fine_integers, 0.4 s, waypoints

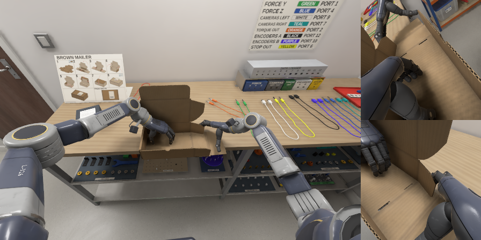R 540 -178 911, -20 49 -85, 93 37 0, 96, tips 15 -37 106, 21 130 107, 3 131 108, -13 130 104, -30 124 85. L 555 45 897, -9 -1 -100, 3 100 -1, 73, tips 14 -2 124, 21 -90 125, 4 -90 124, -13 -90 122, -28 -92 108. Base. Head -5 44. Camera 113 -9 1471, 72 -6 -70, -9 -100 0
54022,-17794,91112,-14835,-21929,-4264,9600,1495,-3655,10647,2081,12965,10683,345,13053,10786,-1252,13040,10432,-3018,12358,8520,55474,4507,89686,-408,-30477,142,7328,1434,-190,12415,2069,-9033,12542,435,-9004,12386,-1288,-9039,12188,-2761,-9220,10816,0,0,0,-888,7678

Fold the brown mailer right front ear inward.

50163,-16029,91053,-15429,-22193,-3857,9600,1498,-3678,10628,2082,12957,10687,351,13056,10779,-1244,12968,10477,-3062,12520,8300,55283,4816,88527,-440,-30354,29,7143,1639,-488,12411,2064,-9054,12538,439,-9077,12637,-1284,-9057,12187,-2718,-9200,10861,13,-14,-3,-887,7678
